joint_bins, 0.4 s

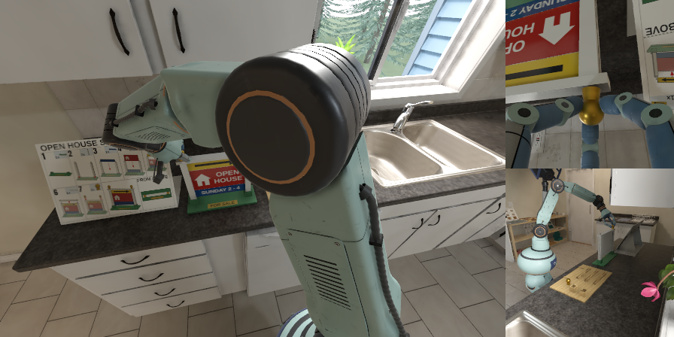R joints -19 13 95 -50 52 28, 577 47 263, 52 -43 -74, 84 41 36, 19, tips 0 -16 145, 16 10 145, -15 9 146. Torso joints 285. Base. Head -37 41. Camera 37 159 634, 60 -45 -66, -60 -80 0

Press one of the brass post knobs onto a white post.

128 126 126 130 131 124 50 128 135 122 123 125 121 135 125 117 128 128 128 128 128 128
